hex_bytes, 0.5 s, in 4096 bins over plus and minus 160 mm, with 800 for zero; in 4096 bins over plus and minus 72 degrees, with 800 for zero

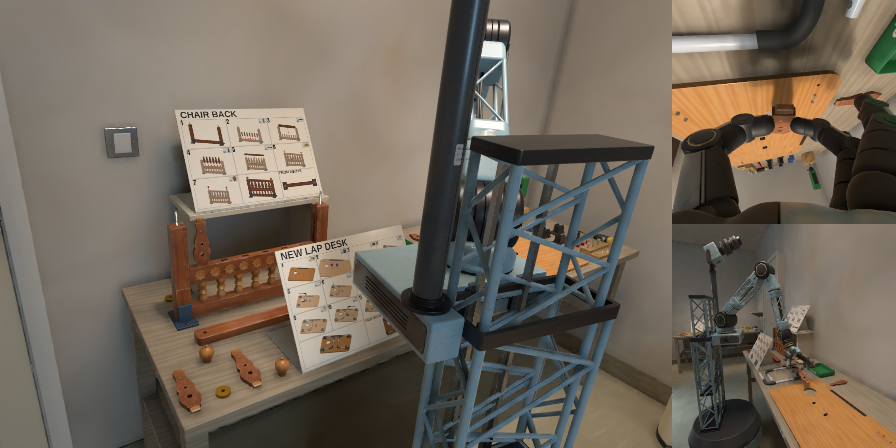R 462 633 1507, 26 86 44, -55 -24 80, 19, tips 0 -24 158, 30 99 174, 0 18 160, -30 93 177. Base. Camera 1469, 2 35 93, 100 -6 0

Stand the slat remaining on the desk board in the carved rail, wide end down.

A5AC5449974E7F4932F9A80085A7DB8007FB8118007997B280080F7FE800800800
